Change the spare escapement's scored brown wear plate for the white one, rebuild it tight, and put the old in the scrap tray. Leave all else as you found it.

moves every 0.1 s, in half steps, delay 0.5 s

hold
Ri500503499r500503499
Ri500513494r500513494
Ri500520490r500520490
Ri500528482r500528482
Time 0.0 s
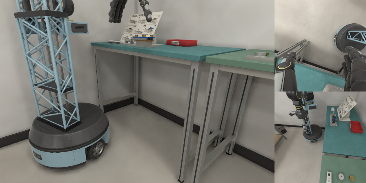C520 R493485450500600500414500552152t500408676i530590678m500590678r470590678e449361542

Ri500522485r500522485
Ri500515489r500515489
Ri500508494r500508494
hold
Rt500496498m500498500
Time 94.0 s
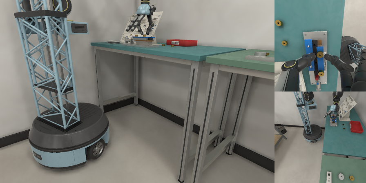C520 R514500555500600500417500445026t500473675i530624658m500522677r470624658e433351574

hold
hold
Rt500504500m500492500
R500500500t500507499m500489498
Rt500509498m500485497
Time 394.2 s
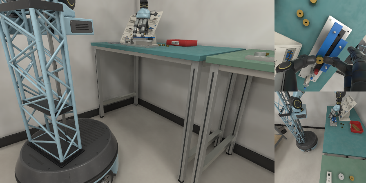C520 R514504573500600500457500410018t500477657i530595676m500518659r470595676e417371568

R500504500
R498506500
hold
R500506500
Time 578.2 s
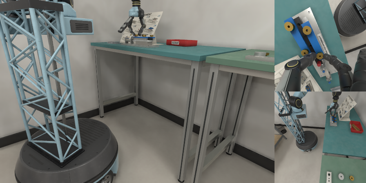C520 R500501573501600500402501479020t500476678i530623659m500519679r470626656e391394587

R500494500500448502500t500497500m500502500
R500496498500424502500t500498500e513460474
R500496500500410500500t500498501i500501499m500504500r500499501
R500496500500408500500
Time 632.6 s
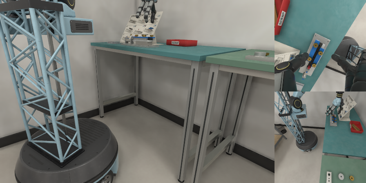C520 R522478552500600500461500408077t500449676i530625657m500549678r470625657e414371568

hold
hold
hold
hold
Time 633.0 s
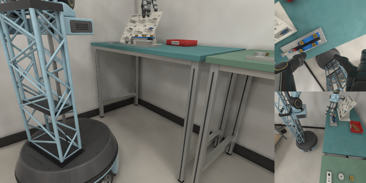C520 R515471546501600501524500403089t500443676i530625657m500555678r470625657e409354548

hold
hold
hold
hold
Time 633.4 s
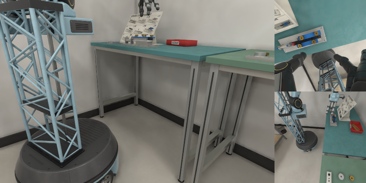C520 R514469545500600500534500406089t500443676i530625657m500555678r470625657e408351544

hold
hold
hold
hold
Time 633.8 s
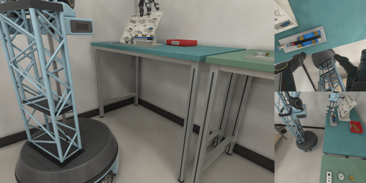C520 R514469545500600500533500406089t500443676i530625657m500555678r470625657e408351544

hold
hold
hold
hold
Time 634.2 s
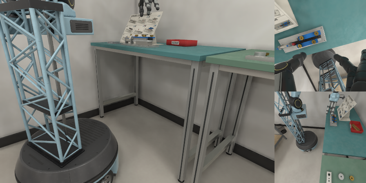C520 R514469545500600500533500406089t500443676i530625657m500555678r470625657e408351544

done
